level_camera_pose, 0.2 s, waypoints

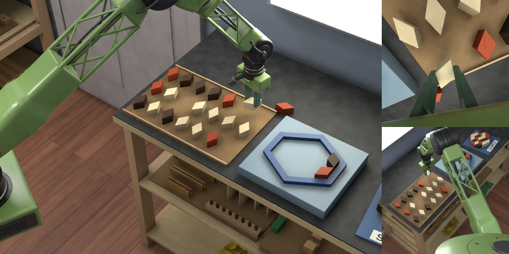R 151 1423 1538, 0 100 0, -63 0 78, 31. Base. Camera 1485, -3 70 71, 100 4 0
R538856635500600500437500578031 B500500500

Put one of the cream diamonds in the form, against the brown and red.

R543849627500600500445500584021
